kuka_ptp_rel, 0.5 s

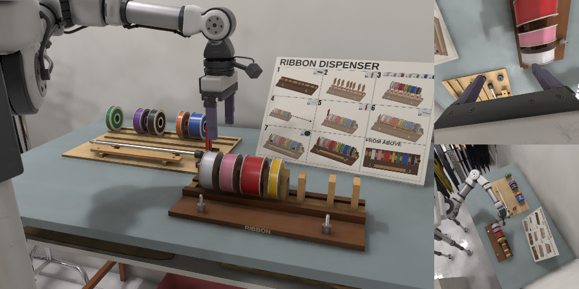R joints -43 106 91 119 78 81 7, 653 -127 143, 3 0 -100, -99 -13 -3, 104. Torso joints 608. Base. Camera -62 -500 383, 83 45 -33, 47 -88 -2

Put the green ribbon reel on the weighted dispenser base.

PTP_REL {A1 -13.34, A2 -1.42, A3 0.24, A4 -4.06, A5 2.29, A6 -0.06, A7 16.62}
